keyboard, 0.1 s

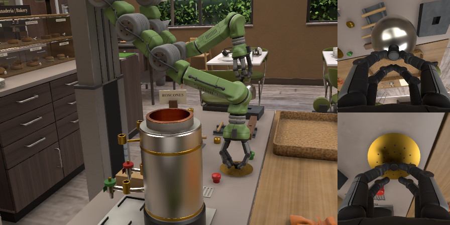R 213 558 1138, -7 98 -20, 94 0 -35, 18, tips 19 -16 147, 18 18 146, -18 18 146, -18 -18 146. L 342 331 1595, 17 98 -12, 57 0 82, 21, tips 18 18 146, 18 -19 146, -18 -5 146, -18 5 146. Base. Camera 1331, -1 29 96, 100 5 0

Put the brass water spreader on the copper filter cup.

R> x1 thumb 0 -5 0 index 0 4 0 middle 0 -1 0 ring 0 1 0 L> x15
